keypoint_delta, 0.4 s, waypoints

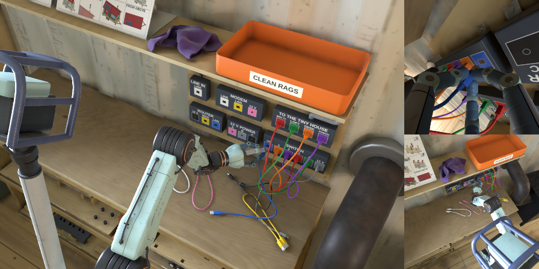R 229 1156 1091, 94 9 32, -6 -90 43, 7, tips 0 -13 146, 8 5 145, -11 7 146. Base. Camera 1298, 0 70 72, 100 0 0

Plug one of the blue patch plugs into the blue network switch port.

R505500508498493507498507501t500506497i495496497m508492495
